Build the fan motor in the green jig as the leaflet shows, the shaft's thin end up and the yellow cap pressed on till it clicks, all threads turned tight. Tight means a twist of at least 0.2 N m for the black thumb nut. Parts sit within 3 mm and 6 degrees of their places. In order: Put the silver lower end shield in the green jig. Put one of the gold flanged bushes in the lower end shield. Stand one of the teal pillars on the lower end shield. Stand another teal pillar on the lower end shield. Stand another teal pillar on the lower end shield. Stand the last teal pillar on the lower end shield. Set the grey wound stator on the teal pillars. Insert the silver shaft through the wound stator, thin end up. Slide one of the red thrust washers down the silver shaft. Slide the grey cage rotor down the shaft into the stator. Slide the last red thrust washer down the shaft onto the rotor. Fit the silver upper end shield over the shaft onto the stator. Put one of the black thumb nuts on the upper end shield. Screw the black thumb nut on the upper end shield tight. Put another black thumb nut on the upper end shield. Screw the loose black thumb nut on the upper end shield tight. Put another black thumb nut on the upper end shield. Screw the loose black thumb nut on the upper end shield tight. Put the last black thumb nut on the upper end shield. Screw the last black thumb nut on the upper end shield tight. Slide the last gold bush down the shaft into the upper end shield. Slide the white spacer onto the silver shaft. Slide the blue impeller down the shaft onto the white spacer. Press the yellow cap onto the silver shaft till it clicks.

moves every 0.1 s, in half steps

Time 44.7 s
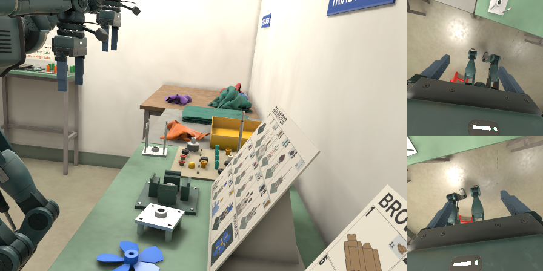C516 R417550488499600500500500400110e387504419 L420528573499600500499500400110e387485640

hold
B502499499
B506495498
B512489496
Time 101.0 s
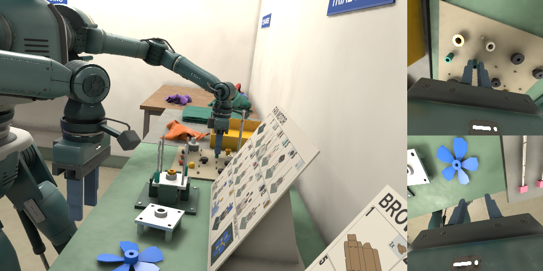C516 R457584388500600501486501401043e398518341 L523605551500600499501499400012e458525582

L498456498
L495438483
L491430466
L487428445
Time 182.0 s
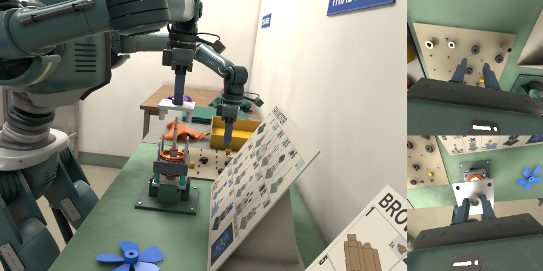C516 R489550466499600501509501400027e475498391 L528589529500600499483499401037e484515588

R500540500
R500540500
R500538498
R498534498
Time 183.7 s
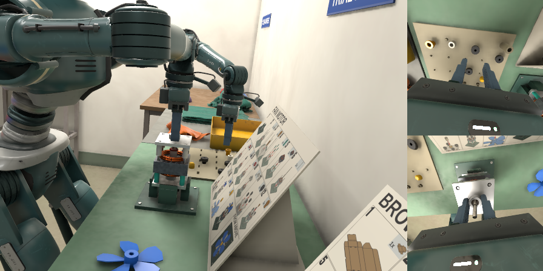C516 R488572466499600501509502400027e477510391 L528589529500600499483499401037e484515588

R500520500e502506502
R500510500e500498500
hold
hold
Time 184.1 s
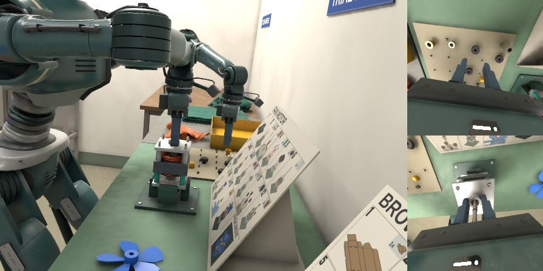C516 R488574466499600501509501400027e477510391 L528589529500600499483499401037e484515588

hold
R500502500500500500510
R500502500500500500509
hold
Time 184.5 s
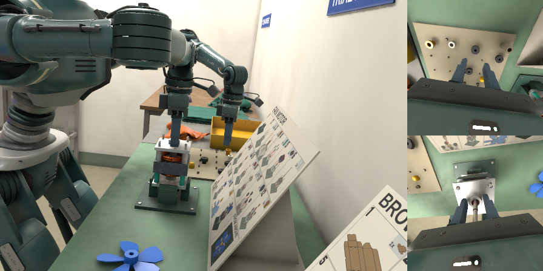C516 R488574466499600501509501400036e477510391 L528589529500600499483499401037e484515588

hold
R500498498
R500480498
R500456500
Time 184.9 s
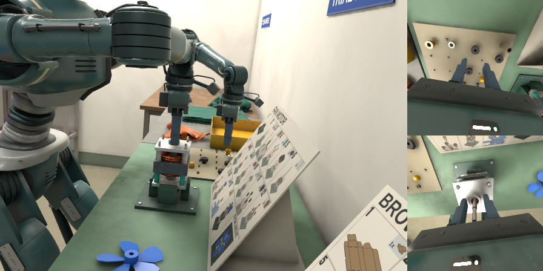C516 R488573466499600501509501400036e477510391 L528589529500600499483499401037e484515588

R500434502
R498424500
R498432498500502500500
R499448494500504500500
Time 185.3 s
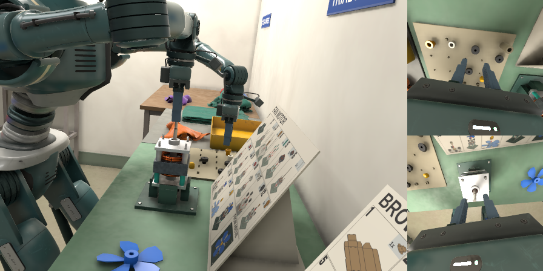C516 R488557465499600501508501400036e475503391 L528589529500600499483499401037e484515588

R496464475500508500500
R492478450500514500500
R486496423500520500500e455498430
R484510404500524500500e439506413 L499500496
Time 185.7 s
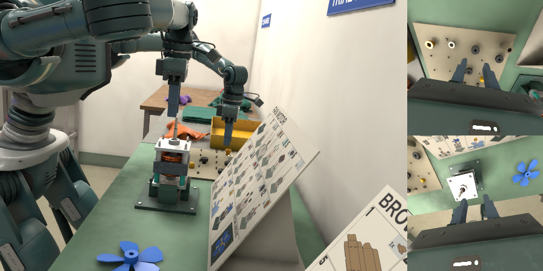C516 R487553456500600501499501400036e470501382 L528589529500600499483499401037e484515588

R483520398500524500500 L496504477
R484528398500526502500 L494510452
R484534398500526502500 L489514429
R484538400500526500500 L487516419
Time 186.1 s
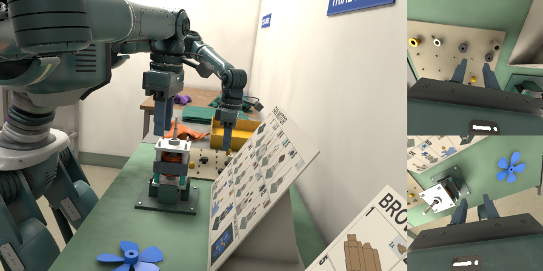C516 R483559434499600502480502402036e454506364 L527591520500600499483499401037e488516583

R484542402498526500500 L487524431
R485546404498526500500 L492530452
R487550409500524500500e412524459 L496532477
R486556413500524500500 L499528494
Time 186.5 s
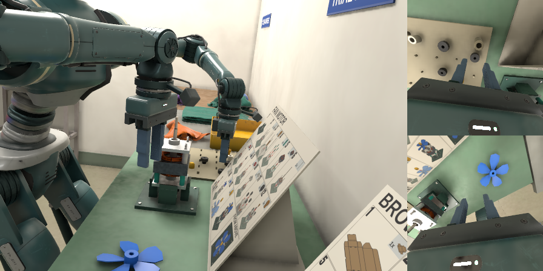C516 R480570411500600502460502408036e435513352 L524597509500600499483499401037e493519575

R487564419498526500500 L500518502500500500500
R488570425498526500500
R491570442500522500500 L502500500
R494566461500518500500
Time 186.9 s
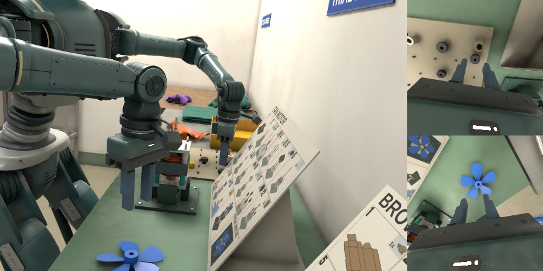C516 R477585397500600502444502417036e421518348 L525599510500600499483499401037e493520574

R497550479500514500500
R499534492498510500500 L500500500
R500516498
R500504502500500500500
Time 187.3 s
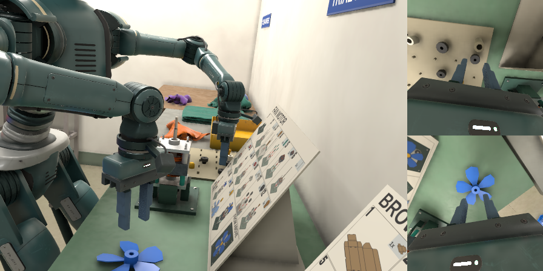C516 R477591395500600501440501420036e420520348 L525599510500600499483499401037e493520574

R500500502
hold
L500504500
L500520500500500502500
L500538500
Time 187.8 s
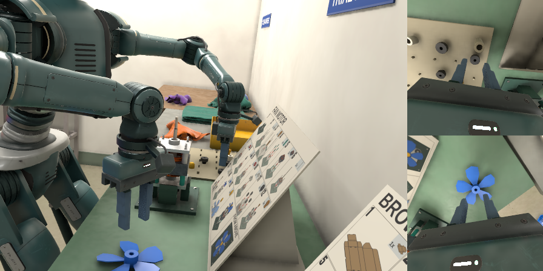C516 R477591395500600501440501420036e420520348 L525600510499600499483499401037e494521574

L498542500
L498534500
L500518500e503500494
Le503498494
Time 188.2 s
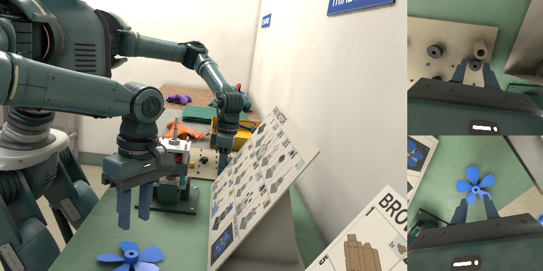C516 R477591395500600501440501420036e420520348 L524607510499600499483499401037e494524573

hold
L500500502500500500463
hold
L500500500
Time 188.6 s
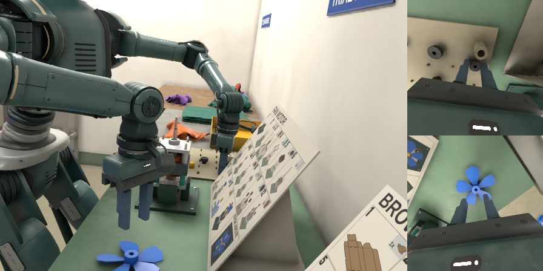C516 R477591395500600501440501420036e420520348 L524607510499600499483499401025e494524573

hold
hold
hold
L500480500500490500500
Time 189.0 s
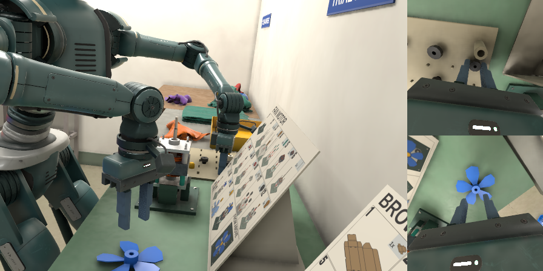C516 R477591395500600501440501420036e420520348 L524607510499600499484499401025e494524573

L498456498502478500500
L493438491502454500500
L488432484500434500500
L483430479500424500500
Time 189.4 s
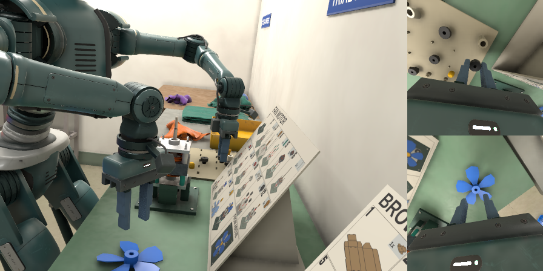C516 R477591395500600501440501420036e420520348 L523594507499600500521500402025e494519574

L480432472500422500500e504462490
L475436465500422500500
L472440463500422500500
L468442460500420502500
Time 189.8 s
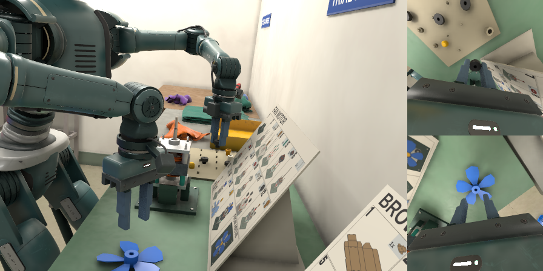C516 R477591395500600501440501420036e420520348 L517580500499600500571501429025e495512571

L467444456500420502500
L465448454500420500500
L465452452500422500500e508462465
L465454454500422500500e506460463
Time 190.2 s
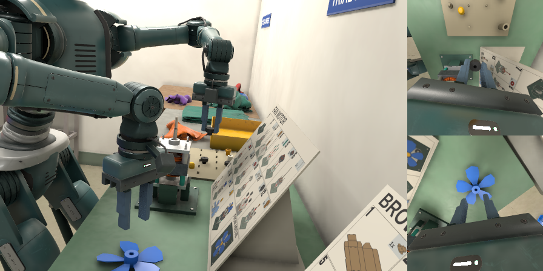C516 R477591395500600501440501420036e420520348 L511570492499600500596501473025e496505565

L463454451500422500500e507466461
L462458449500420500500e507472457
L460460447500422500500e504466452
L460466449500424500500e502466452
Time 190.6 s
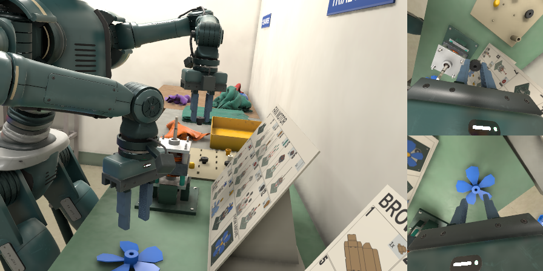C516 R477591395500600501440501420036e420520348 L503561481499600500596501530025e498498556

L463474451500430500500e500468453
L472488463500446502500
L482504477500464502500
L492516488500480500500
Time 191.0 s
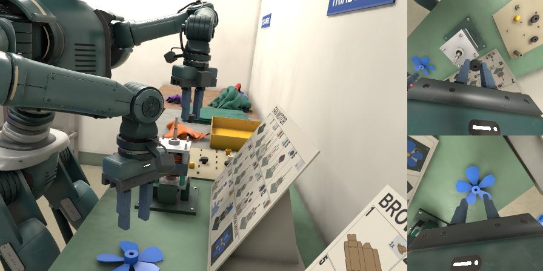C516 R477591395500600501440501420036e420520348 L496559473499600500575501566025e498493548

L498522498
L500516500
hold
hold
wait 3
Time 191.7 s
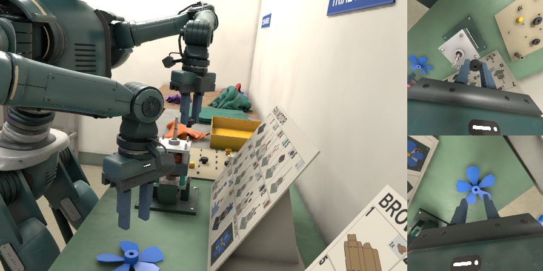C516 R477591395500600501440501420036e420520348 L496561473499600501574500567025e498494547

hold
L502514500
L502528500498502500500
L500530500
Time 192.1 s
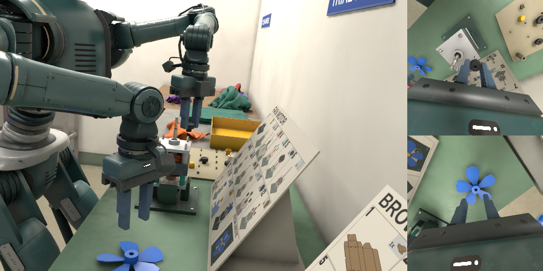C516 R477591395500600501440501420036e420520348 L496565473499600500575501566025e499496547

L500526502
L500522500
L500518500
hold
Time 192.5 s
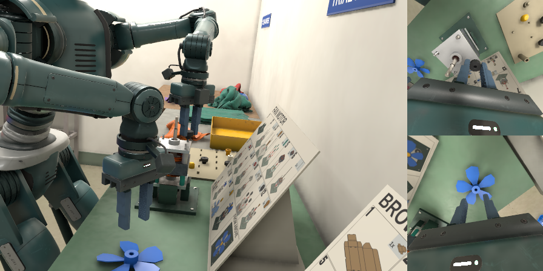C516 R477591395500600501440501420036e420520348 L496569473499600500575501567025e499498547

hold
hold
L500504500
L500508500500508500500
L500506500500546500500
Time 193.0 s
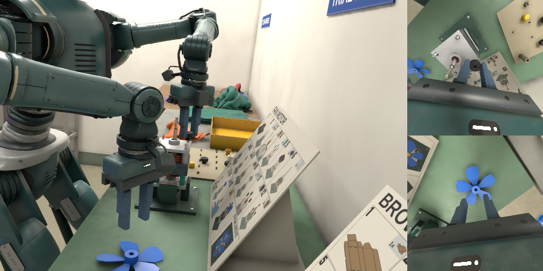C516 R477591395500600501440501420036e420520348 L496570473499600500575501566025e500499547

L500502500500586498500
L500500500500608500500
L500500500500614500500
L500500500500614500500e502508500
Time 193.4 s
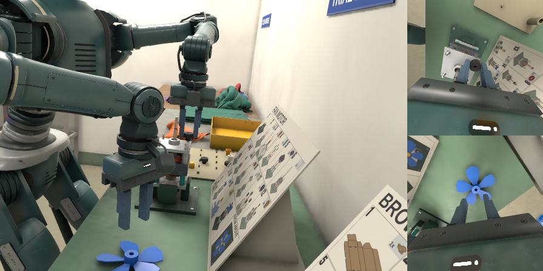C516 R477591395500600501440501420036e420520348 L496570473499600500600501499025e500502547

L500500500500612500500
L500502500500612500500
L500502500500614500500
L500502500500614500500
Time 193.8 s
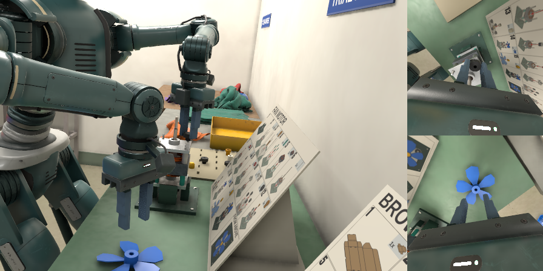C516 R477591395500600501440501420036e420520348 L496570473499600500567501426025e501504547

L500502500500614500500
L502502500500614500500e500504500
L502502500500612500500
L500502500500614498500
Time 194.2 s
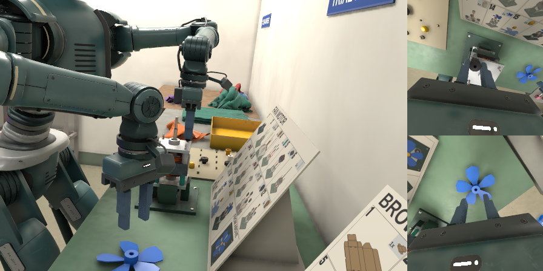C516 R477591395500600501440501420036e420520348 L496570473499600500501500400025e501506547

L500502500498614500500
L500502500500614500500
L500502500500614500500
L502502500500614500500
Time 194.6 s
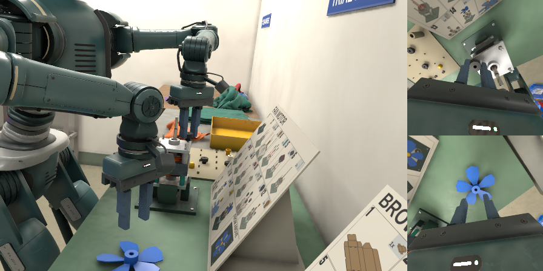C516 R477591395500600501440501420036e420520348 L496570473499600500426500433025e501509548

L500502500500604500500e500502498
L500502500500566500500
L500502500500526500500
hold
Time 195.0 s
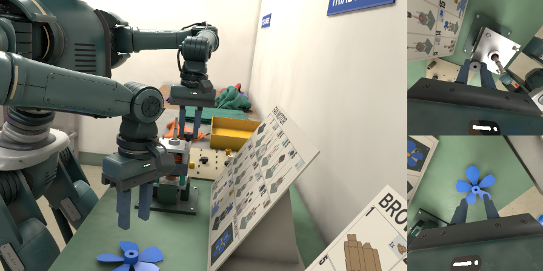C516 R477591395500600501440501420036e420520348 L496570473499600500401499486025e501509548

hold
L500500498500500500510
L500500498500492500500
L500500498500452500500
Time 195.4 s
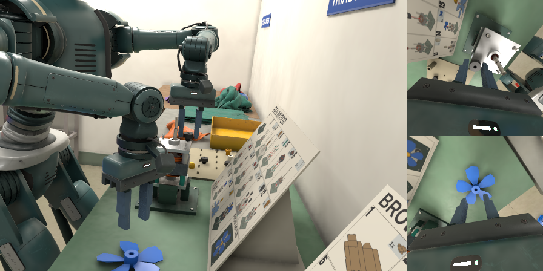C516 R477591395500600501440501420036e420520348 L496570473499600500401499487029e501509548

L500500500500408500500
L500500500500386500500
L500500500500382500500e498486498
L500500500500380500500
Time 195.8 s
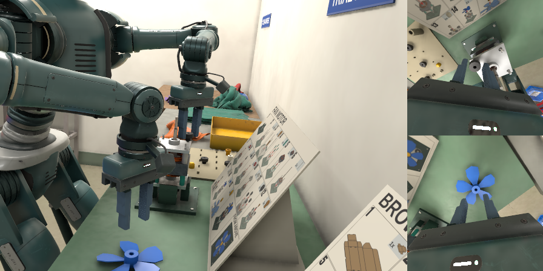C516 R477591395500600501440501420036e420520348 L496571473499600500438500422035e501508547

L500500500500380500500
L500500500500380500500
L500500500500382500500
L500500500498382500500e498486502
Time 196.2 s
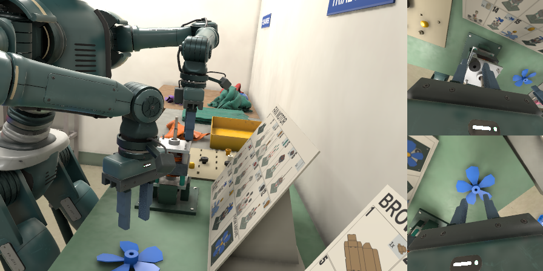C516 R477591395500600501440501420036e420520348 L496570473499600500509500400035e501506547

L500500500498380500500
L500498500500380500500
L500500500500382500500
L500500500500382500500e497484495
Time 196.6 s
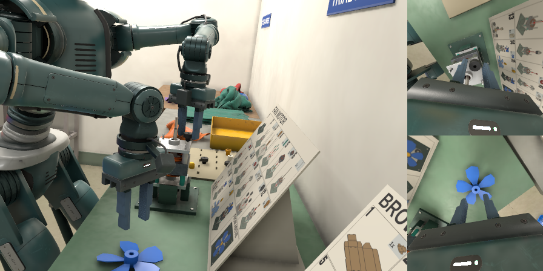C516 R477591395500600501440501420036e420520348 L496570473499600500582501443035e501504547

L500500500500382500500
L500500500500380500500
L500500500498380500500
L500500500498380500500e496482499
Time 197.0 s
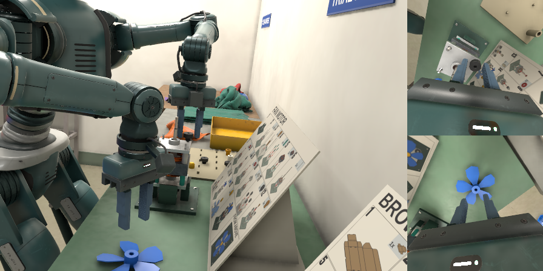C516 R477591395500600501440501420036e420520348 L496571473500600500593500537035e500501547

L500500500500382502500
L500500500500382502500
L500500500500382500500
L500498500500382500500e495480495
